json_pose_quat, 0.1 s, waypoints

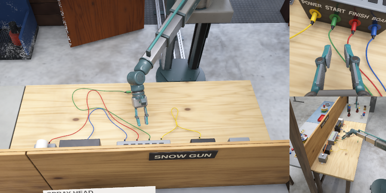R 840 -380 85, 71 12 -70, 25 -97 8, 28. Base. Camera 1583 -430 1328, -59 4 -81, 5 100 2
{"arm": {"position": [0.840, -0.380, 0.085], "rotation": [0.011, -0.912, -0.131, -0.390], "gripper": 0.028}, "base": [0.000, 0.000, 0.000]}

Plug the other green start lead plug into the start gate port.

{"arm": {"position": [0.744, -0.429, 0.087], "rotation": [0.093, -0.877, -0.287, -0.373]}}
